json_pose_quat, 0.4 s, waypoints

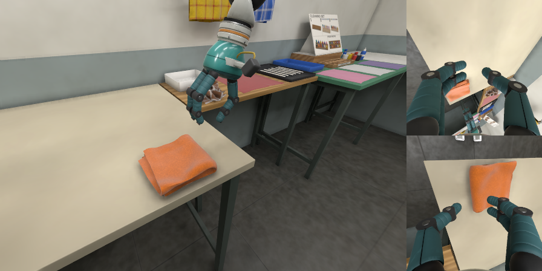R 460 -233 887, 0 30 -95, 0 95 30, 47, tips 0 -32 146, 12 31 147, -12 32 147. L 468 159 934, 46 -30 -84, 88 1 48, 28, tips 0 23 145, 12 -22 147, -12 -22 146. Base. Head -31 34. Camera 184 -46 1061, 70 -43 -56, -52 -85 0
{"right": {"position": [0.460, -0.233, 0.887], "rotation": [0.002, 0.000, 0.988, 0.153], "gripper": 0.047, "thumb": [0.000, -0.032, 0.146], "index": [0.012, 0.031, 0.147], "middle": [-0.012, 0.032, 0.147]}, "left": {"position": [0.468, 0.159, 0.934], "rotation": [0.276, 0.699, 0.656, 0.069], "gripper": 0.028, "thumb": [0.000, 0.023, 0.145], "index": [0.012, -0.022, 0.147], "middle": [-0.012, -0.022, 0.146]}, "base": [0.000, 0.000, 0.000], "head": [-0.548, 0.600]}

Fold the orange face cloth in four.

{"right": {"position": [0.458, -0.204, 0.809], "rotation": [0.002, 0.007, 0.988, 0.153], "thumb": [0.000, -0.033, 0.146]}, "left": {"index": [0.012, -0.022, 0.146]}}
